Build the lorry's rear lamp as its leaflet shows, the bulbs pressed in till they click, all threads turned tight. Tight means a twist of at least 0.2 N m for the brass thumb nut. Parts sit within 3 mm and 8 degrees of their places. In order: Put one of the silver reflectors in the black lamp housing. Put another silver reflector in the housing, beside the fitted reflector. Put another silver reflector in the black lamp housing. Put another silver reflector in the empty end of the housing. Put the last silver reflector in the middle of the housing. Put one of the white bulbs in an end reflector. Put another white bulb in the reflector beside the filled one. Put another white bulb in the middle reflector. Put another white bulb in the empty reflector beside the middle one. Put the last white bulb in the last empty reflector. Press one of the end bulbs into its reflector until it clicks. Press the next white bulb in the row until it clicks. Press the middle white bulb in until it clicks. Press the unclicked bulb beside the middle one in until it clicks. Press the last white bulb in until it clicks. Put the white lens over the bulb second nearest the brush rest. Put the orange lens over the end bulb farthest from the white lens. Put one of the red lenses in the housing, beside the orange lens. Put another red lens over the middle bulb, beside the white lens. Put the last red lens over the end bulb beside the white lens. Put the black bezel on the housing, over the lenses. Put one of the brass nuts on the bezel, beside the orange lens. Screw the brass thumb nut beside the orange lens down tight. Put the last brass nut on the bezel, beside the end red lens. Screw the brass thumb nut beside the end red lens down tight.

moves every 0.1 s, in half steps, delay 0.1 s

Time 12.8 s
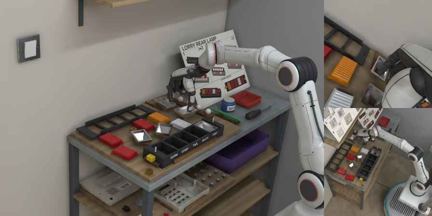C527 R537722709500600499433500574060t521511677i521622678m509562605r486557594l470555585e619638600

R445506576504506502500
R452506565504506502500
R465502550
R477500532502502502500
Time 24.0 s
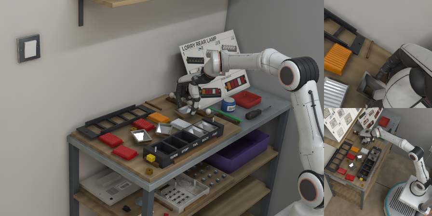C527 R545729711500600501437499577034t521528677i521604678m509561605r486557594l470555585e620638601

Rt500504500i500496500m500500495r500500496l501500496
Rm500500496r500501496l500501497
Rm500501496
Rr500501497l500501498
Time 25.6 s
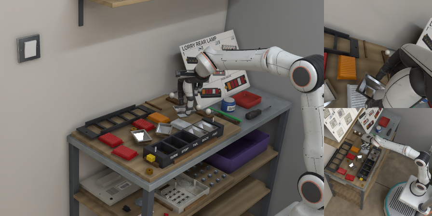C527 R542717690499600502474497597034t521528677i521604678m509563597r486558586l469557578e624630583

R489496431500536498500
R489496431500536498500
R489496431498538498500
R489498431498538496500
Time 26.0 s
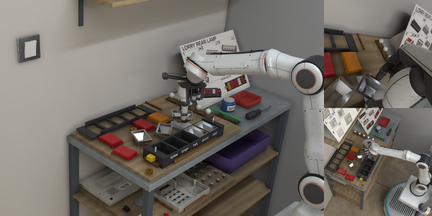C527 R539716673499600503506497600034t521528677i521604678m509563597r486558586l469557578e622629576

R489498433498536496500
R489498433498536498500
R489496431498536498500
R489496431496536498500
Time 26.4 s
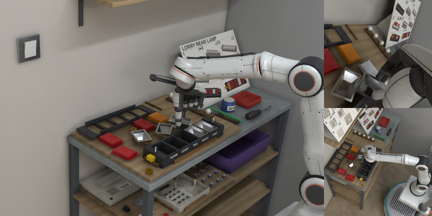C527 R537716661500600503530497595034t521528677i521604678m509563597r486558586l469557578e620629575

R489498433496536498500
R489498433498538498500
R489500433498536498500
R490508441496530498500
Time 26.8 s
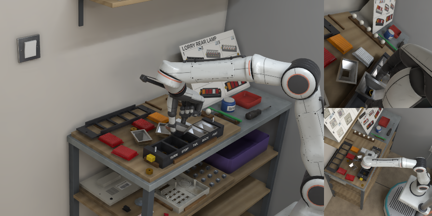C527 R534715646501600503556497583034t521528677i521604678m509563597r486558586l469557578e614631573

R494516456496524498500
R497514474496514498500
hold
hold
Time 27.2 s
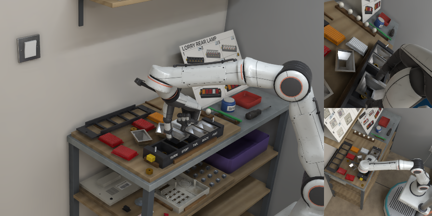C527 R532717638502600502567497574034t521528677i521604678m509563597r486558586l469557578e609633573

hold
hold
R502510500
R502522500498502502500
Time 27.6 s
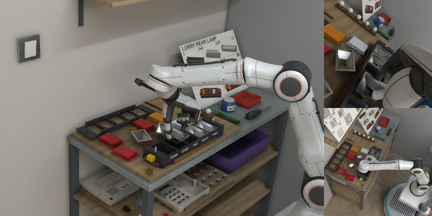C527 R532718638502600501567498574034t521528677i521604678m509563597r486558586l469557578e608633573

R502526500
R504522500498500504500
R504516500
R504510502
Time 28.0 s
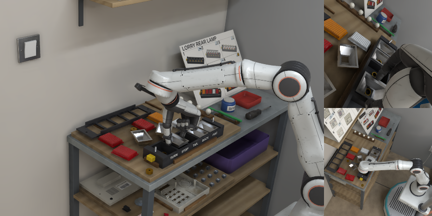C527 R532724638500600500567500574034t521528677i521604678m509563597r486558586l469557578e608633574

hold
R502500500
hold
hold
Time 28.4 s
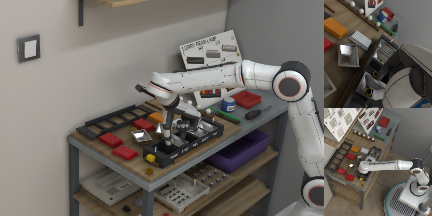C527 R532724638500600500567500574034t521528677i521604678m509563597r486558586l469557578e608634574

Rt500503499i500497499
Rt500501500i500499500
Rt500499500i500501500
Rt500499500i500501500
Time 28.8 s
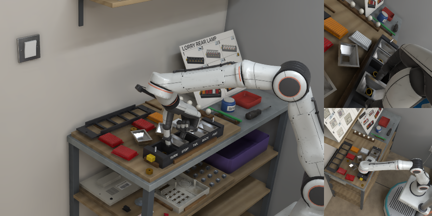C527 R532724638500600500567500574035t521527677i521604678m509563597r486558586l469557578e608634574

Rt500498500i500502500
Rt500497500i500502500
Rt500496500i500505500m500500501r500500501l500500501
Rt500498500i500504500m500499505r500500503l500500502
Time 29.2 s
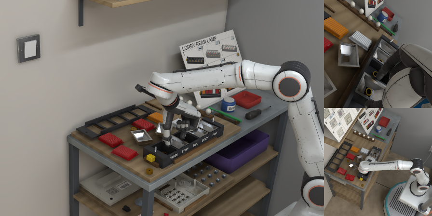C527 R532724638500600500567500574039t521525677i521607678m509563597r486558586l469557578e608634574

Ri500502500m500499506l500500502
Rm500500505r500500503l500500502
Rm500500503r500500503l500500502
Ri500499500m500500502r500500503l500500502
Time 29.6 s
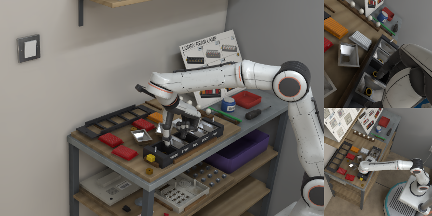C527 R532724638500600500567500574041t521523677i521610678m509562604r486558590l469557581e608634574

Rr500500503l501500502
Rr500499502
Rl501499501
Rl500499501
Rl500499501
R504498500
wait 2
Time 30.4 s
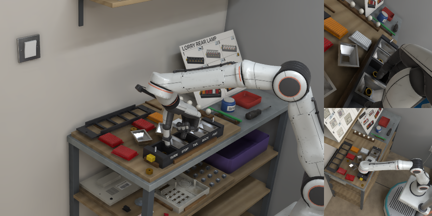C527 R532724638500600500567500574041t521523677i521609678m509562605r486557594l469556584e608633574

hold
R502478502t500496500i500505500
R501462506500496500500t500490500i500510500
R496470524502486500500t500488500i500512500
R488488545502474500500
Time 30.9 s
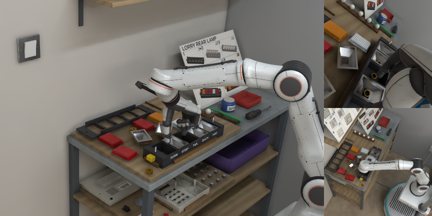C527 R532720639500600500565500576052t521516677i521617678m509562605r486557594l469556584e609633574

R483500556500468500500
R482506558500468500500
R482510558502468500500
R482508558502466502500
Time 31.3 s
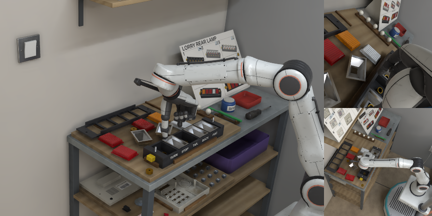C527 R528720651501600500546500589060t521511677i521622678m509562605r486557594l469556584e608634577

R483506556502468504500
R483506554504468504500
R485506548504472502500
R490506537502478502500
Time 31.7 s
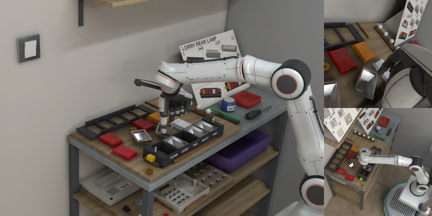C527 R524722662501600500526499597060t521511677i521622678m509562605r486557594l469556584e609634579

R494502521
hold
hold
R502498500
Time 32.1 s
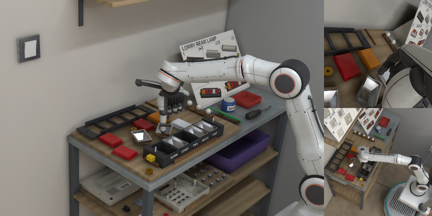C527 R522723667501600501516499599060t521511677i521622678m509562605r486557594l469556584e608635581

R502502500
R502512500
R502522500502500502500
R502526500
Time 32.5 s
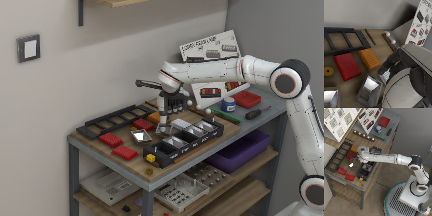C527 R522725667500600502516498599060t521511677i521622678m509562605r486557594l469556584e608635581

R502522498
R502510498
hold
hold
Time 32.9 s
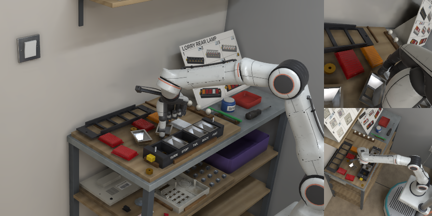C527 R522729667500600502516498599060t521511677i521622678m509562605r486557594l469556584e608635582

hold
Rt500504500i500499500
Rt500506500i500493500
Ri500491500
Rt501504500i500496500
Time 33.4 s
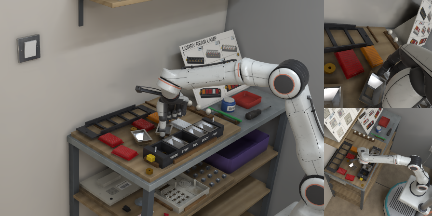C527 R522729667500600502516498599054t521515677i521618678m509562605r486557594l469556584e608635581

Rt501502500i501500500
Rt501504500i501498500m500500497r500501497l501500498
Rm500500495r500500496l501501496
Rt500503500i500496500r500500496
Rm500500496r500501496l500501497
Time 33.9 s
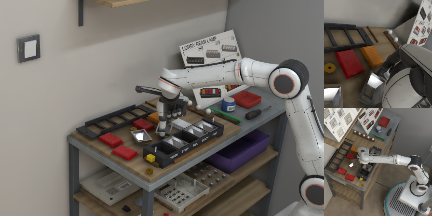C527 R522729667500600502516498599053t521516677i522618678m509562601r486557590l470556581e608635581

Rm500500497
Rr499501498l500500498
R502496500
R502482500
R504464498
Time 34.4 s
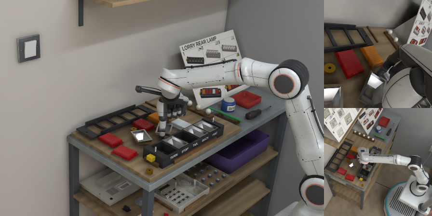C527 R522729667500600502516498599053t521515677i522617678m509562598r486558587l469557578e608635581

R505450489500492500500
R502446478500484500500
R502460464500474500500
R501478452500466500500
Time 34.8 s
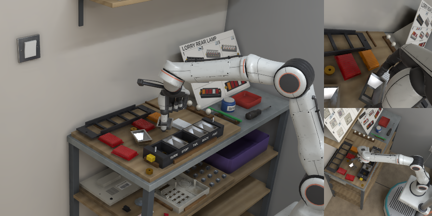C527 R522719664500600503508498600053t521515677i522617678m509562598r486558587l469557578e614631577

R503490447498464500500
R503490447498464500500
R503490447500464502500
R501490448500462502500
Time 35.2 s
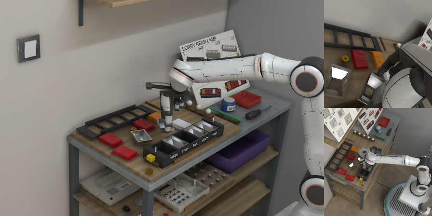C527 R522716653500600502480498598053t521515677i521617678m509562598r486558587l469557578e624627571

R503490449498464500500
R503490447498464500500
R501490448498464502500
R501490448498462502500
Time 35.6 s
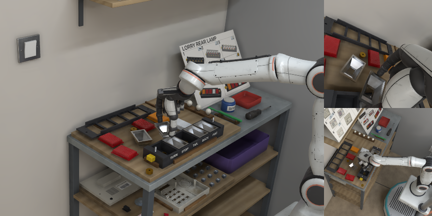C527 R522715643499600502457498590053t521515677i521617678m509562598r486558587l469557578e631626567

R503492447498462500500
R503498449498464500500
R502514458496470502500
R501524470496478502500
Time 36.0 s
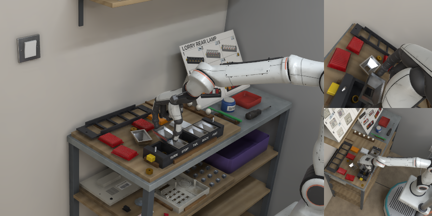C527 R522714631499600502433498575053t521515677i521617678m509562598r486558587l469557578e638625563

R500520484498488500500
hold
hold
hold
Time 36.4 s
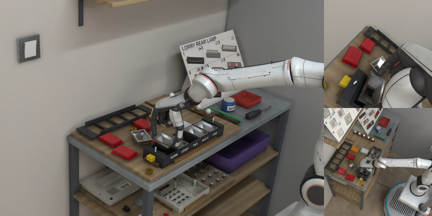C527 R522718627499600501426498567053t521515677i521617678m509562598r486558587l469557578e640625562

R504510500
R504522500
R502526500500500502500
R502524500
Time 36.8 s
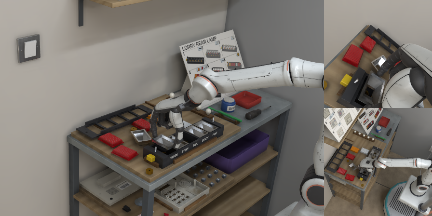C527 R522721627498600501426498567053t521515677i521617678m509562598r486558587l469557578e639625563

R502518500
R502514500
hold
hold
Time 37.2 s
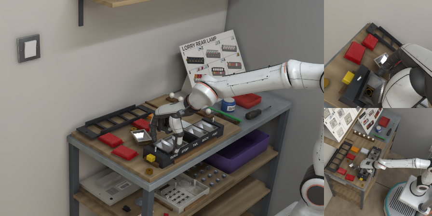C527 R522724627498600501426498567053t521515677i521617678m509562598r486558587l469557578e638625563

hold
Rt500502500i500498500
Rt500499500i500499500
Ri500501500
Rt500498500i500502500
Rt500498500i500503500
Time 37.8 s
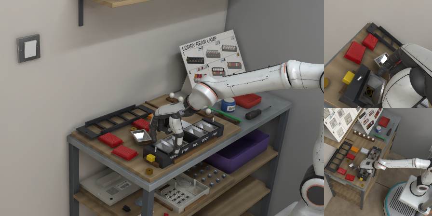C527 R522725627498600501426498567055t521514677i521618678m509562598r486558587l469557578e638625563

Rt500497500i500503500
Rm500500504r500500503l500500502
Rm500500506l501498504
Ri500501500m500500506r500500503l501498504
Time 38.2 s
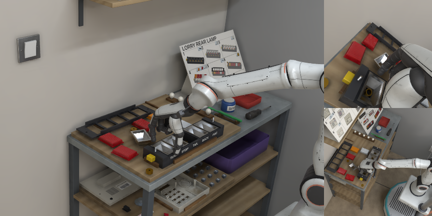C527 R522725627498600501426498567059t521511677i521621678m509562602r486558589l469556580e638625563

Rr500500503l501499503
Rr500500503l500500502
Rm500500501l500501502
Rr500499502
R502488502l501500501
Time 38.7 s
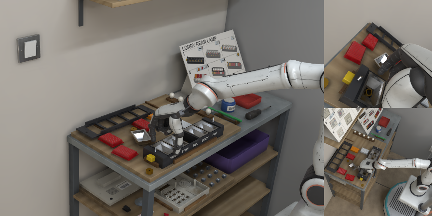C527 R522725627498600501426498567059t521511677i521622678m509562605r486558593l469555584e638625563

R502468502
R489462515500508500500
R468478537500520500500
R449496555500528498500
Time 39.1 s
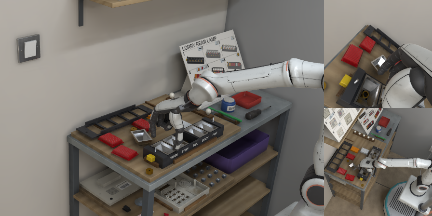C527 R521719628497600501428497569059t521511677i521622678m509562605r486557594l470555585e638625563

R442504564500532498500
R442506564500534500500
R442508564502534500500
R451510555502528500500
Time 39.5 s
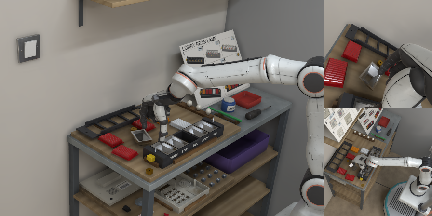C527 R509720641499600500446499584059t521511677i521622678m509562605r486557594l470555585e622628571

R464518542502520500500
R480518526504512500500
R495508511504506502500
hold
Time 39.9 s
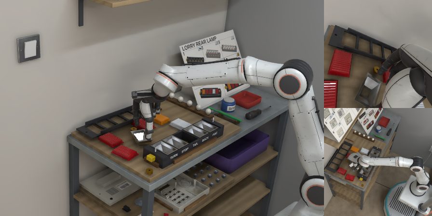C527 R500723650500600500460500592059t521511677i521622678m509562605r486557594l470555585e609633577

hold
hold
R502512500
R502522500
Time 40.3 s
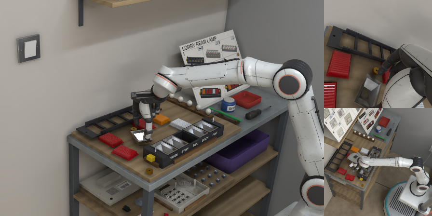C527 R500723651499600501461498592059t521511677i521622678m509562605r486557594l470555585e609633577

R502526498
R502520500
R504512500
hold
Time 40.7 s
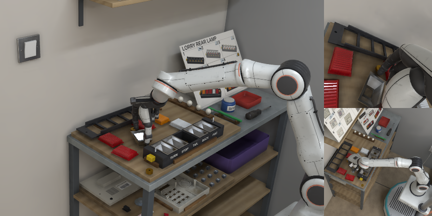C527 R500729650499600501461498592059t521511677i521622678m509562605r486557594l470555585e608634578

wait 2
Rt500502500i500499500
Rt500504500i500493500
Ri500491500
Rt500504500i500496500
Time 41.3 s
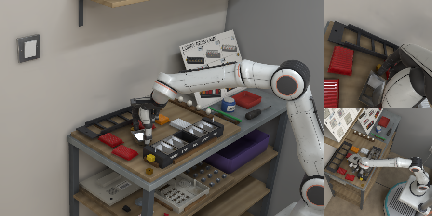C527 R500729651499600501461498592055t521514677i521618678m509562605r486557594l470555585e608634578

Rt500501500i500500499
Rt500503500i500498500m500500497r500500497l500501497
Rm500500496r500500496l501500496
Rt500504500i500496500m500500495r500500496l501500496
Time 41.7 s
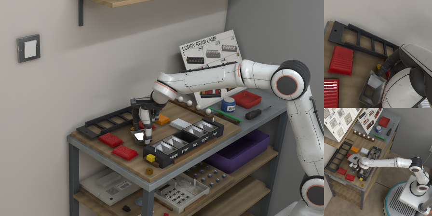C527 R500729651499600501461498592054t521514677i521617678m509562605r486557593l470556584e608634578

Rm500500496r500501496l500501497
Rm500500496
Rr500501498l500501498
R502494500
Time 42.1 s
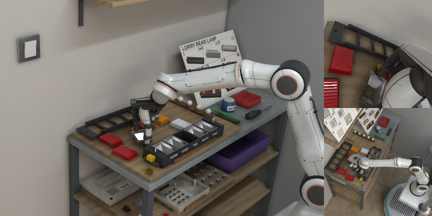C527 R500729651499600501461498592054t521514677i521616678m509562598r486558587l469557579e608634578

R502480500
R506464499
R516452500500496500500
R532448501500490500500
